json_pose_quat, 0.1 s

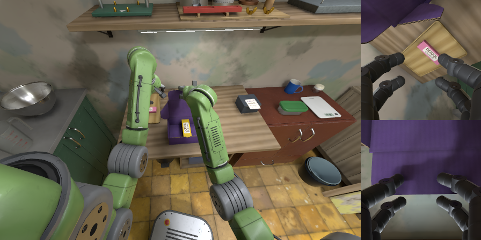R 635 76 279, 82 23 -52, -27 96 0, 43, tips 18 -30 147, 18 29 147, -18 30 147, -18 -30 147. L 587 251 257, 42 13 -90, -79 54 -29, 44, tips 19 30 146, 18 -30 147, -18 -30 146, -18 29 147. Base. Camera 109 17 692, 63 13 -77, 20 -98 0
{"right": {"position": [0.635, 0.076, 0.279], "rotation": [0.485, -0.121, 0.864, 0.067], "gripper": 0.043, "thumb": [0.018, -0.030, 0.147], "index": [0.018, 0.029, 0.147], "middle": [-0.018, 0.030, 0.147], "ring": [-0.018, -0.030, 0.147]}, "left": {"position": [0.587, 0.251, 0.257], "rotation": [0.220, -0.478, 0.849, -0.045], "gripper": 0.044, "thumb": [0.019, 0.030, 0.146], "index": [0.018, -0.030, 0.147], "middle": [-0.018, -0.030, 0.146], "ring": [-0.018, 0.029, 0.147]}, "base": [0.000, 0.000, 0.000]}

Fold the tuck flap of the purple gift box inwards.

{"right": {"position": [0.633, 0.075, 0.271], "rotation": [0.530, -0.118, 0.837, 0.073], "thumb": [0.019, -0.029, 0.146], "index": [0.018, 0.030, 0.147], "middle": [-0.018, 0.029, 0.147], "ring": [-0.018, -0.029, 0.147]}, "left": {"position": [0.598, 0.257, 0.258], "rotation": [0.164, -0.525, 0.834, -0.043], "thumb": [0.019, 0.029, 0.146], "ring": [-0.018, 0.030, 0.147]}}
